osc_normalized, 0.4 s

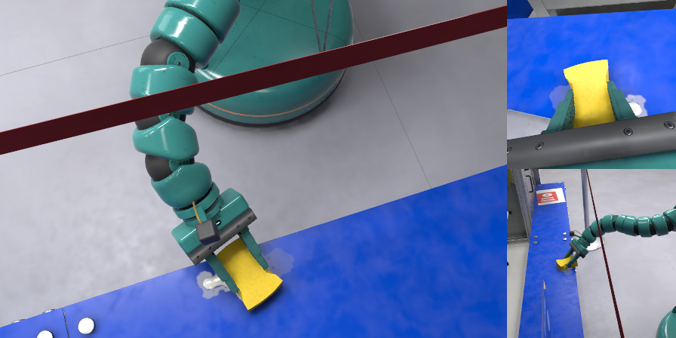R 728 -271 23, 73 27 -62, 34 -94 -1, 45. Camera 841 -304 830, -31 11 -94, 31 95 1

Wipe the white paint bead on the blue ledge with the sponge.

[-0.002, -0.156, -0.002, 0.000, 0.000, 0.000, 0.23]
